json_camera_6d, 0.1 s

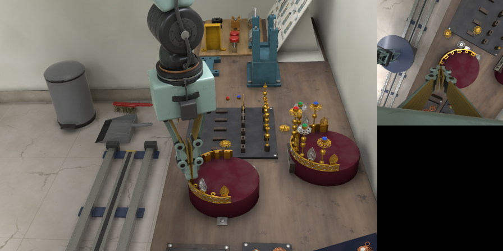R 3 95 972, 8 82 57, 97 -19 14, 0. Camera 730, -8 -82 -57
{"arm": {"position": [0.003, 0.095, 0.972], "rotation": [-0.221, -0.544, 0.810, 0.972, -0.193, 0.136], "gripper": 0.000}}

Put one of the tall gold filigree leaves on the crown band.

{"arm": {"position": [0.004, 0.100, 0.975], "rotation": [-0.221, -0.544, 0.809, 0.972, -0.194, 0.136], "gripper": 0.000}}
